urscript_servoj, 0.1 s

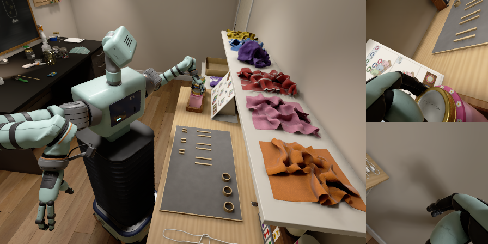R joints 113 117 -85 127 -145 125 -135, 358 -460 321, 0 0 -100, 50 -87 0, 81, tips 13 -10 103, 18 89 104, 3 90 105. L joints -32 40 77 108 127 -120 3, 129 611 148, 0 0 -100, -100 6 0, 65, tips 14 -1 105, 18 -78 106, 3 -79 105. Torso joints 255. Base. Camera 758 -533 852, -42 67 -61, 81 58 7
servoj([1.9665, 2.0356, -1.4803, 2.2219, -2.5377, 2.1811, -2.3629]) # right
rq_move(0) # right
set_thumb([0.013, -0.010, 0.103]) # right
set_index([0.018, 0.089, 0.104]) # right
set_middle([0.003, 0.090, 0.105]) # right
servoj([-0.5665, 0.6926, 1.3494, 1.8934, 2.2205, -2.0904, 0.0563]) # left
rq_move(50) # left
set_thumb([0.014, -0.001, 0.105]) # left
set_index([0.018, -0.078, 0.106]) # left
set_middle([0.003, -0.079, 0.105]) # left
set_torso([0.255])
set_base([0.000, 0.000, 0.0000])

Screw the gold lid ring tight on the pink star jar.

servoj([1.9664, 2.0345, -1.4803, 2.2213, -2.5380, 2.1815, -2.3629]) # right
servoj([-0.5689, 0.7124, 1.3371, 1.8596, 2.2692, -2.1130, -0.0020]) # left
rq_move(97) # left
set_thumb([0.015, -0.049, 0.095]) # left
set_index([0.017, -0.046, 0.102]) # left
set_middle([0.004, -0.063, 0.104]) # left
set_base([0.000, 0.000, -0.0004])
